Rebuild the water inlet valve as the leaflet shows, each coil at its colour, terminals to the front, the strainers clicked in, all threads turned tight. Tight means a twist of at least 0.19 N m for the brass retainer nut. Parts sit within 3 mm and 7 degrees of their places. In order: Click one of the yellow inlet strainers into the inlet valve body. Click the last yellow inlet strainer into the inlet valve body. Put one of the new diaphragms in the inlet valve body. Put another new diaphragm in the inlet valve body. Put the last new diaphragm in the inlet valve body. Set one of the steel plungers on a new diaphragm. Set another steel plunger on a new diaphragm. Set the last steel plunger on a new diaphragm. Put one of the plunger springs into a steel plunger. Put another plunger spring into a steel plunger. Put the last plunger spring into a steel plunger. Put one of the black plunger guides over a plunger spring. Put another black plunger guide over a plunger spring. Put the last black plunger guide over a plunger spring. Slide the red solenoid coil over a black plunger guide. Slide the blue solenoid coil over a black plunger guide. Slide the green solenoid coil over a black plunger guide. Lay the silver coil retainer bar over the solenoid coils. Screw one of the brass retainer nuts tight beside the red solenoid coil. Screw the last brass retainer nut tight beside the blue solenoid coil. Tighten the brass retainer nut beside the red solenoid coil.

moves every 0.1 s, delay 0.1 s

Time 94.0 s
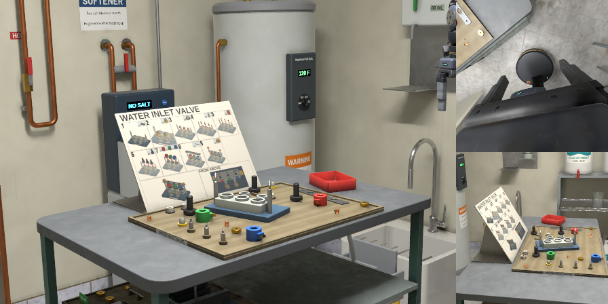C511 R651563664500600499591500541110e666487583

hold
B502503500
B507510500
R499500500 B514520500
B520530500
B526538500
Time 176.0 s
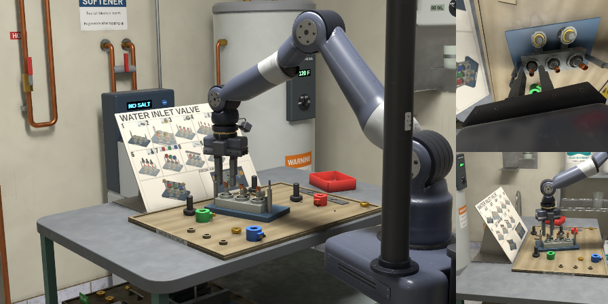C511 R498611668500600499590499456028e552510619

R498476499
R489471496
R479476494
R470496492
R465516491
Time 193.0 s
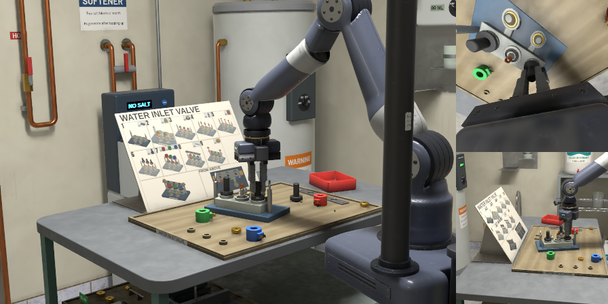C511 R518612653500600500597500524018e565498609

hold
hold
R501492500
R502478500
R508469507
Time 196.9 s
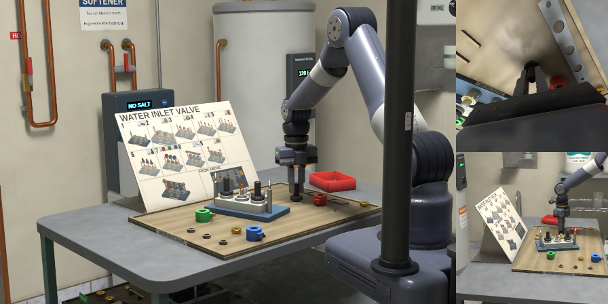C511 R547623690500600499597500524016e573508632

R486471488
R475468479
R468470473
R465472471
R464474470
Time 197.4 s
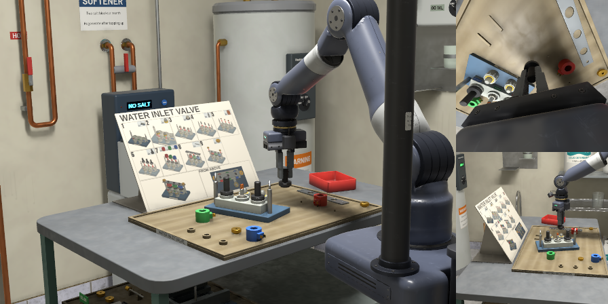C511 R535608681501600500597499524016e571501620

R463476470
R462480469
R462485469
R467495473
R476507480
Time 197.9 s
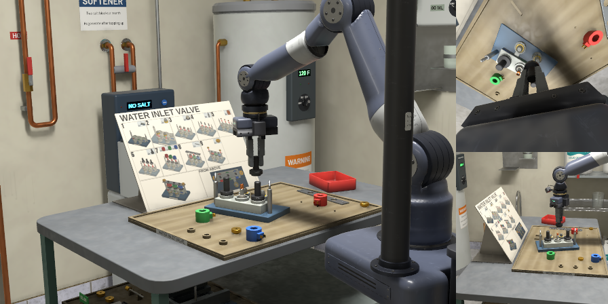C511 R514597665501600500597499524016e565498611

R486511488
R495506495
hold
hold
hold
hold
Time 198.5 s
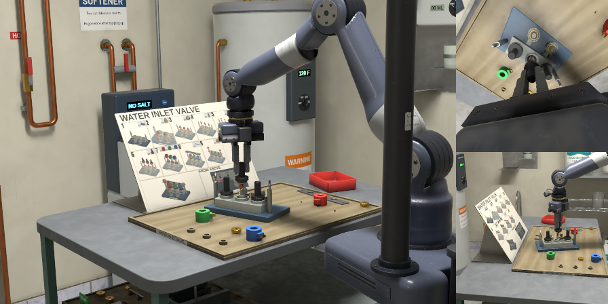C511 R508601660501600499597500524016e562500611

hold
R502499501
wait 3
R501501500
R500502501
R500503501
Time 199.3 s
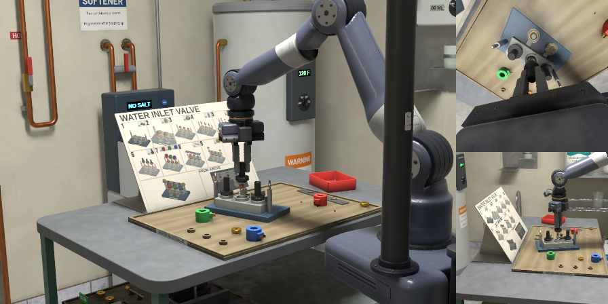C511 R508601661501600499597500524016e562500611

R501504500
R502505499
R501505499
R501505500
R501505500
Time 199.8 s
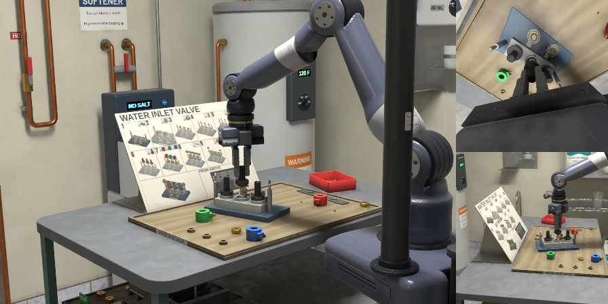C511 R508604661501600499597500524016e561501612

R501505500
R501504499
R501504499
R501504499
R502505500
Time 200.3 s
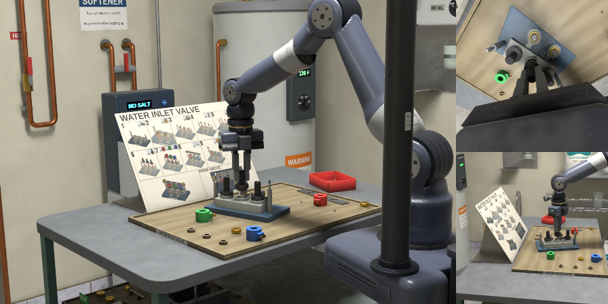C511 R508607661501600500597500524016e560502613

R502505500
R501505499
R501505499
R501505500
R501504500
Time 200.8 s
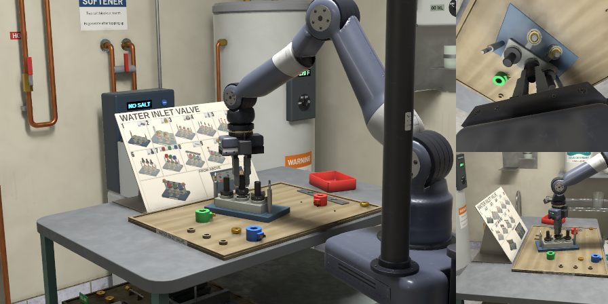C511 R508610661501600499597499524016e559503614

R501504499
R501504499
R501503500
hold
hold
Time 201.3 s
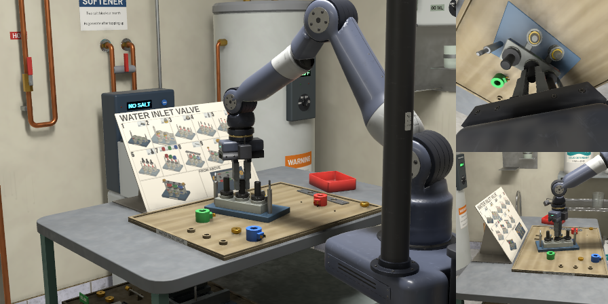C511 R508612661500600499597500524016e558503614

R501501500500500500533
hold
hold
hold
hold
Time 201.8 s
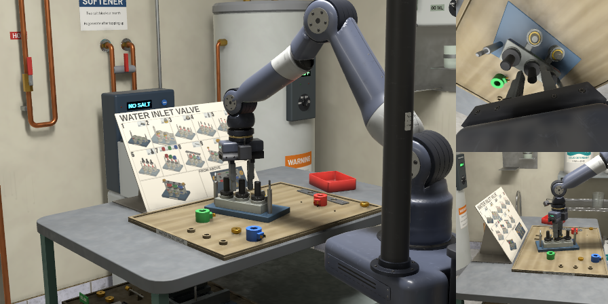C511 R508613661501600499597500524044e558504615

hold
hold
hold
R502491499
R502477500
R511469503
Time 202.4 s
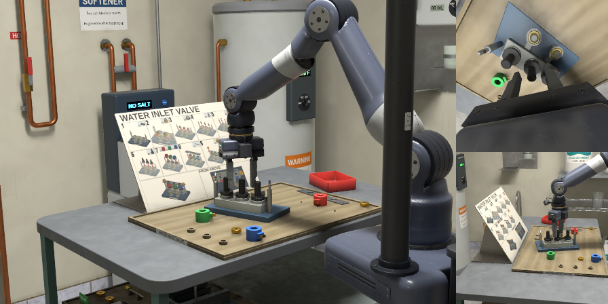C511 R508608661501600499597500524049e560502613

R526469508500501500500
R540479513500502500500
R547495516500502500500
R550510516500502500500
R550516517500502500500
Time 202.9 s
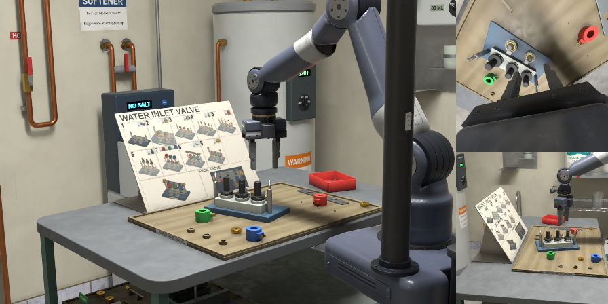C511 R529601668500600499598500522049e572496612

R549519517500502500500
R547521516500503500500
R547523515
R546524515501502499500
R540524513501502499500
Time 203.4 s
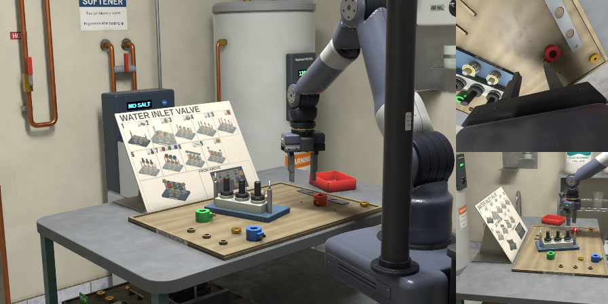C511 R555614676499600499598501517049e580497619

R529522509
R517515506
R507506502
hold
hold
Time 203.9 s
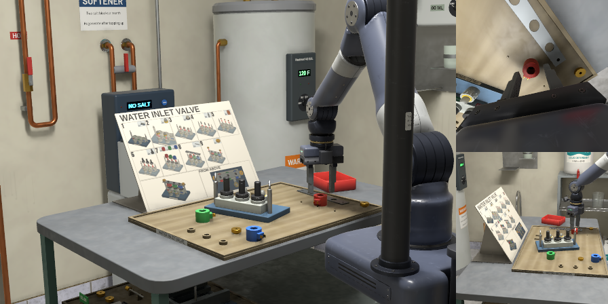C511 R563620679500600500599500517049e582500624

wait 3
R499500500
hold
hold
R501499499
hold
R501500499500501500500
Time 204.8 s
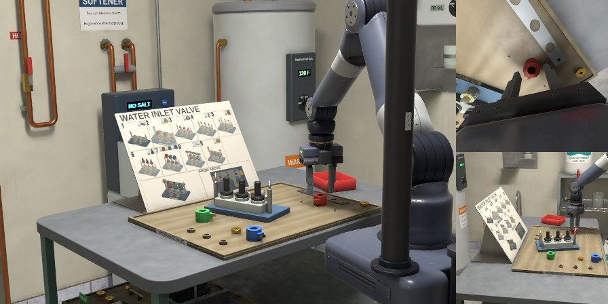C511 R563620679500600500599500517049e582500624

R501503499
R500506499
R500507499
R500506499
R501503500
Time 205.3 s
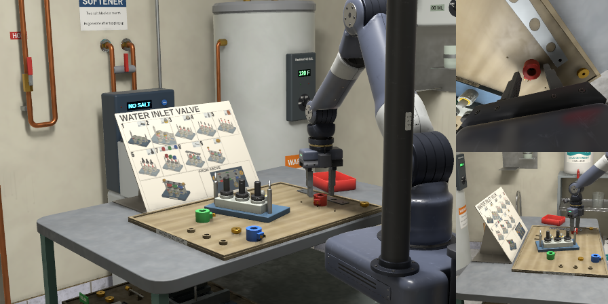C511 R563623679500600500599500516049e581501626

hold
hold
hold
R500499499500500500476
hold
hold
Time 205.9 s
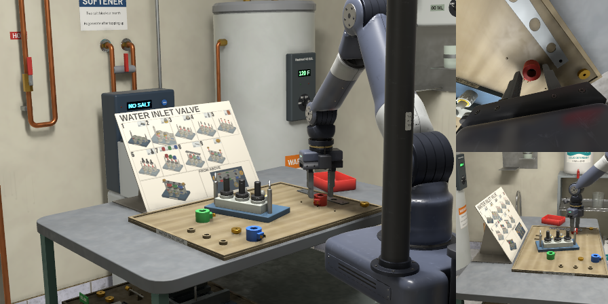C511 R563624679500600499599500516036e581501626

hold
hold
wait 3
R500493499500497500500
R497481497500492500500
R492474495500483500500
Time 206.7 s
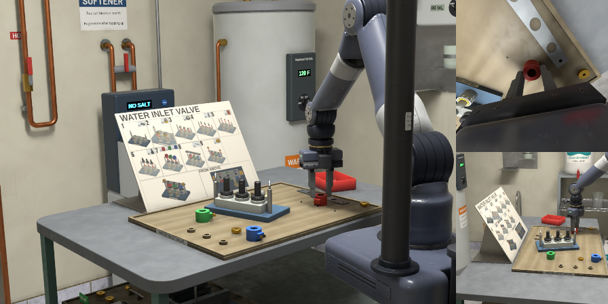C511 R562621679500600499598500519035e582500624

R487476491500472500500
R483481489500465500500
R482483489500463500500
R482484489500463500500
R482485489500463500500
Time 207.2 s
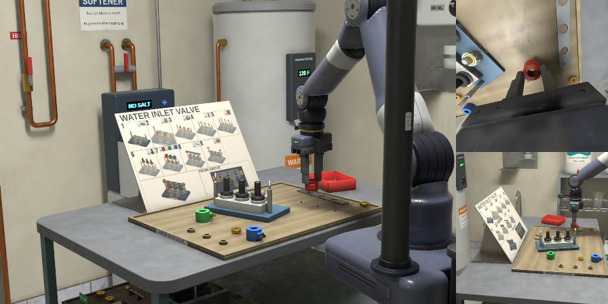C511 R554610674500600500571500570035e580495615

R482486489500463501500
R483486489499463500500
R482487489500463500500
R482487489500463500500
R482487489500463500500
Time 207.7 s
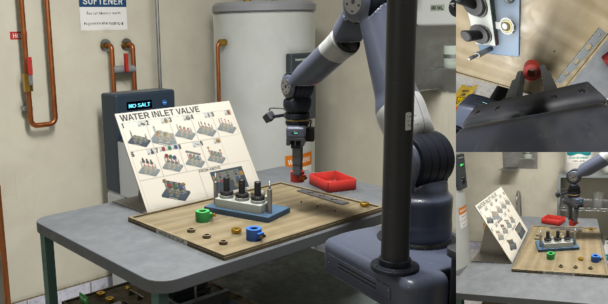C511 R544603668500600500508500600035e579493609

R483488489500463500500
R482489489500463501500
R483489488500463501500
R483489488500463500500
R482490489500463500500
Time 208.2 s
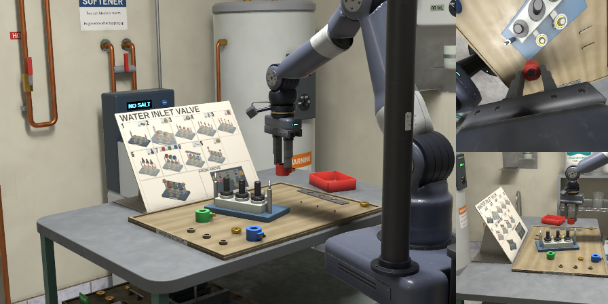C511 R534597662500600500441500581035e577492605

R482492489500463500500
R483494489500462500500
R483498489500463500500
R483504489500464500500
R485508491500468501500
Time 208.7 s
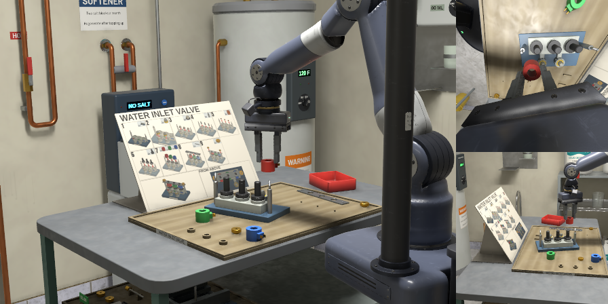C511 R523594656501600500402501522035e573493604

R488510493500474501500
R493508495500483500500
R498504497
hold
R501499500
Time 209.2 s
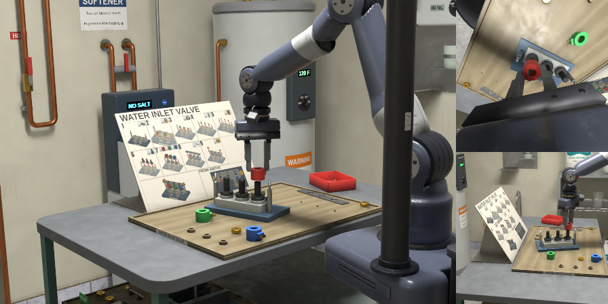C511 R518598653500600500401500489035e570494604

hold
R501500500
R501501499
R501503499
R501504499
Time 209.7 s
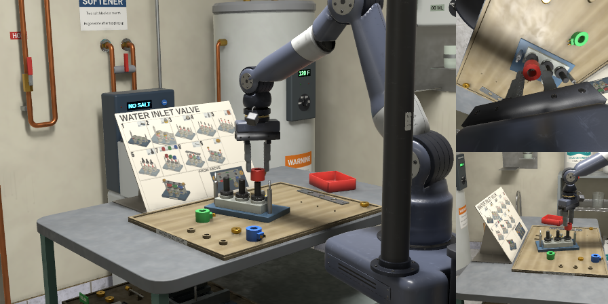C511 R518599653500600500401500489035e570494605

R501504500
R501504500
R501505500
R501505500
R501504500
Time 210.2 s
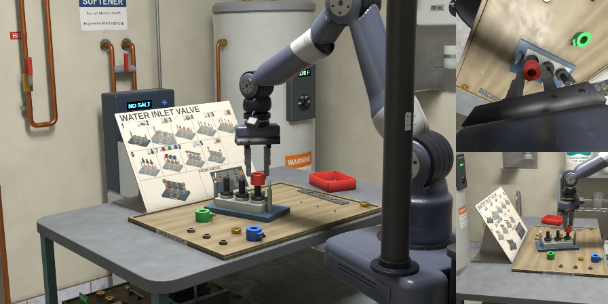C511 R518602653500600500401500489035e569495606

R501504500
R501504500
R501504499
R501504499
R501504500
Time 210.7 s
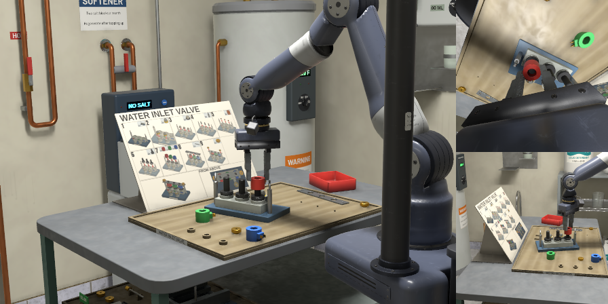C511 R518605653500600500401500489035e568496606

R501505500
R501505500
R501504499
R501504499
R501504500
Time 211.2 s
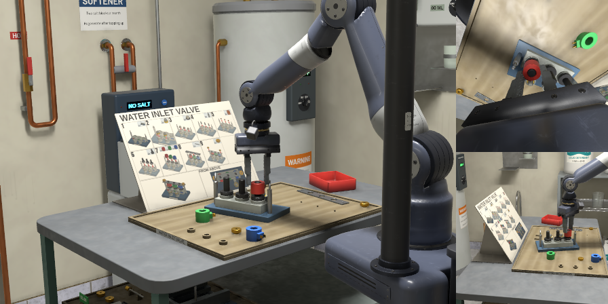C511 R518608653500600500401500489035e566496608

R501504500
R501503500
hold
hold
R501500500500501500514
hold
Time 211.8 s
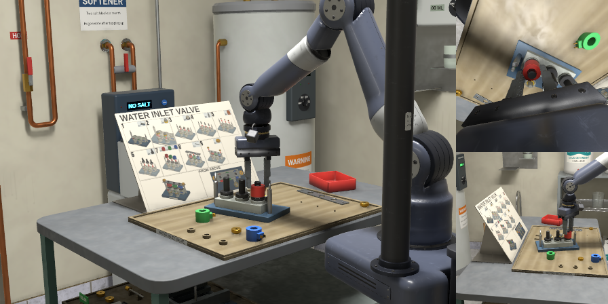C511 R518609653500600499401500489035e566497608

hold
hold
R501492498
R501478497500502501500
R500470490500510501500
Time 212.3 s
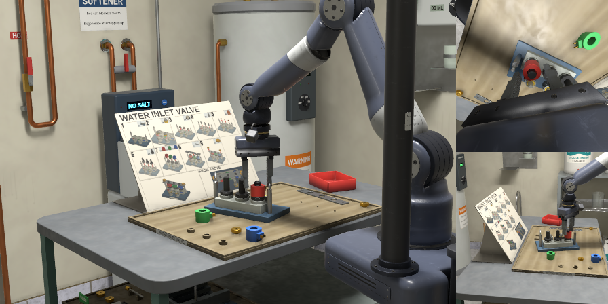C511 R518607653500600499400500490049e568495606

R500471478500522500500
R498483468500531500500
R498500463499536500500
R498512462499537500500
R497517463499538500500
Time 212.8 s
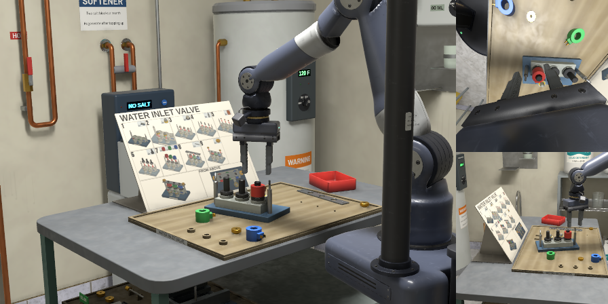C511 R517599638500600500409500540049e572491596

R497520462499538500500
R497522462499538500500
R497523463499538500500
R497525463499538500500
R498525468500533500500
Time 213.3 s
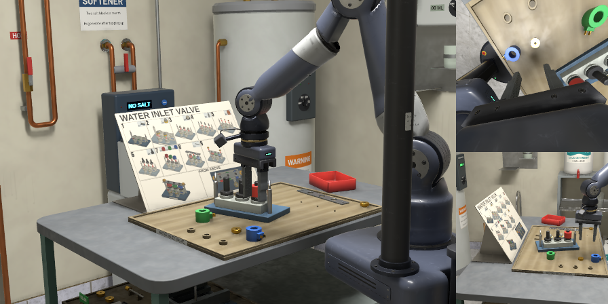C511 R515611618500600499458501591049e567492592

R499524476500525500500
R500518484499516501500
hold
hold
R501499501500500500500
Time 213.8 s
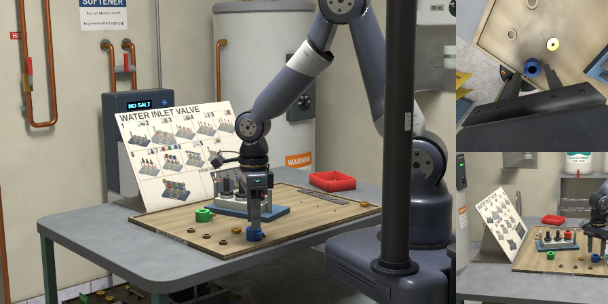C511 R514620608500600499490501599049e562494591

hold
hold
R501503500
R501507500
R500507501
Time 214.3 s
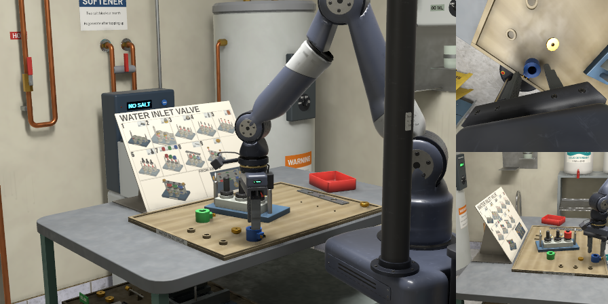C511 R514622608500600499490501599049e561494591

R501505501
R501503500
hold
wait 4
R502499501
hold
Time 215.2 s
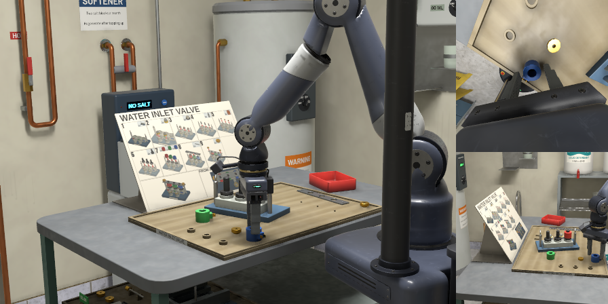C511 R514623608500600499490501599049e560495592

hold
hold
R501500500500500500476
hold
hold
hold
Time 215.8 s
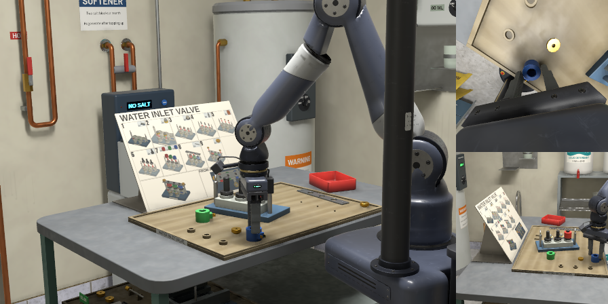C511 R514623609500600499490501599036e559495592

hold
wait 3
R500493503500498500500
R499482507500494500500
R497474516500486500500
R494471528500476500500
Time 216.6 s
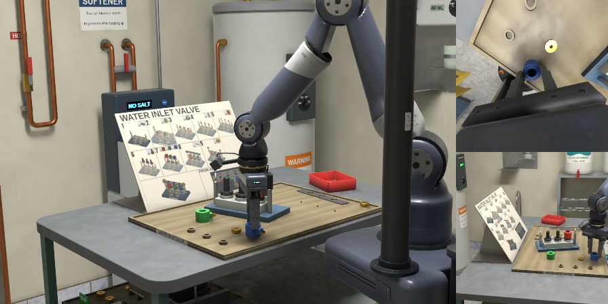C511 R513618611500600499483501598036e564493592

R491471537500469500500
R490473540500466500500
R490475541501465500500
R491477541501465500500
R490478541501464500500
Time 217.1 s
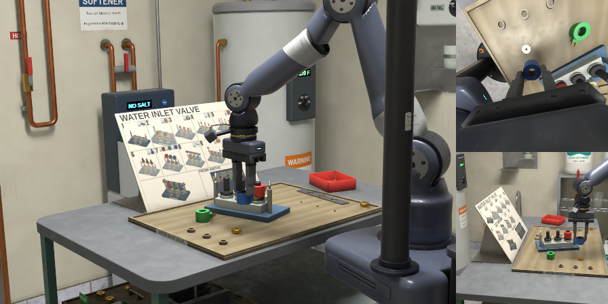C511 R508604631500600499429501571036e565494598

R490480540501465500500
R490481539501465500500
R490482540500465500500
R490489540500465500500
R490498539500466501500
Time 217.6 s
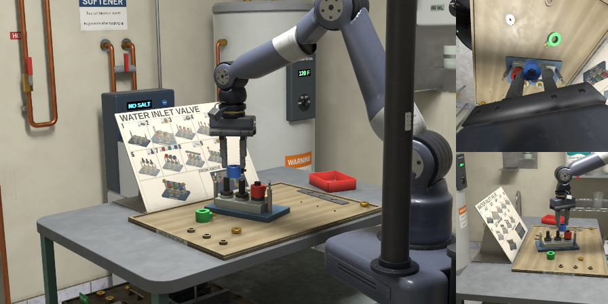C511 R502594654501600499401501511036e561499608

R492506533500471501500
R495512525501477500500
R497512516501485500500
R499505506
hold
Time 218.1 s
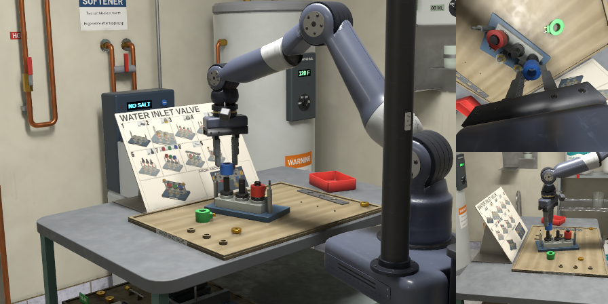C511 R498598668501600499405501469036e555506616

hold
hold
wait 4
R502500499
R502501499500499500500
R501503500
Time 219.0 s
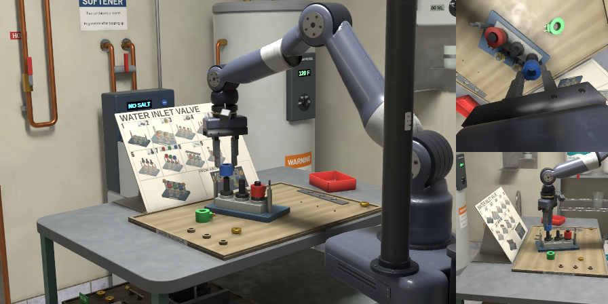C511 R498598668501600499405500469036e556506616

R501504500
R501504499
R502504499
R501504500
R501503500
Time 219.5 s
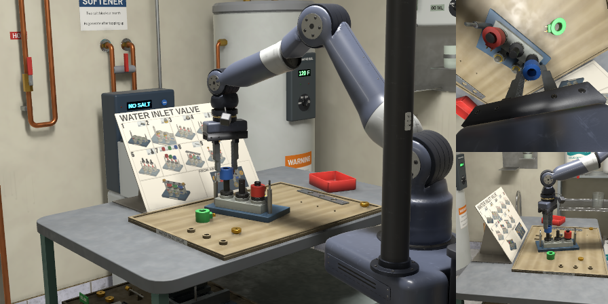C511 R498601668501600499405501468036e555507617

R501503500
R501504499
R502505499
R502504499
R501504500
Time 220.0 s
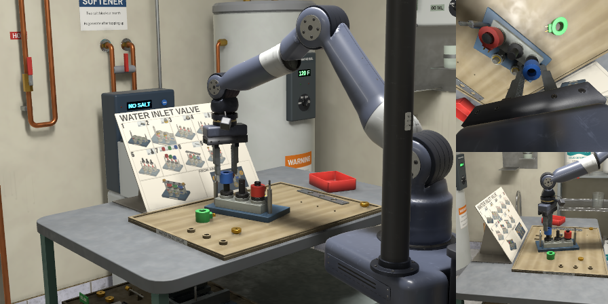C511 R498604668501600499405501468036e554507617

R501504500
R501504500
R502504499
R502504499
R501504500
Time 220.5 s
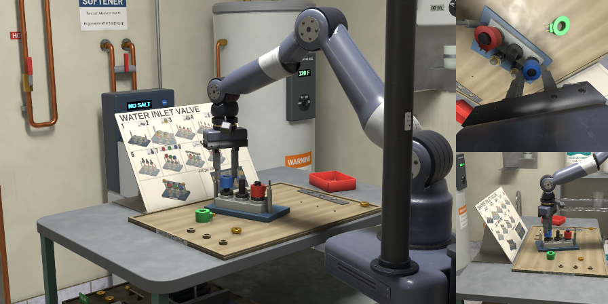C511 R498607668501600499405501468036e553508618

R501504500
R501504500
R501503499
hold
hold
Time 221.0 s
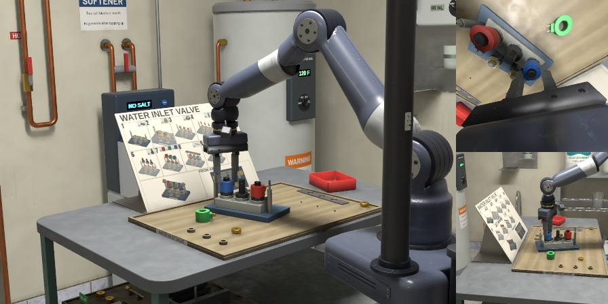C511 R498609668501600499405501468036e553509618

R501500500500500501513
hold
hold
R502499499
R501492498500502500500
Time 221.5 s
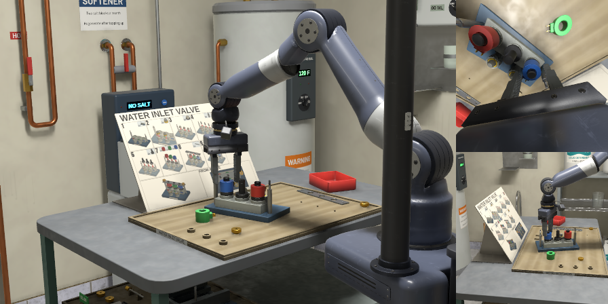C511 R498609668500600499405500468049e553509618

R498479495500504500500
R494474490500509500500
R490479484500514500500
R487491481500518500500
R486503480500519500500
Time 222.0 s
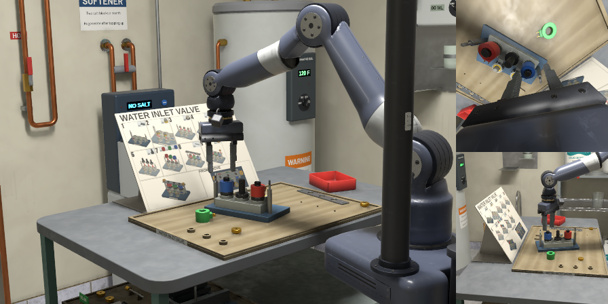C511 R493600662500600500401500488049e553506614

R487514480500519500500
R487522481500518500500
R487526481500518500500
R487529481500518501500
R488528483500517501500
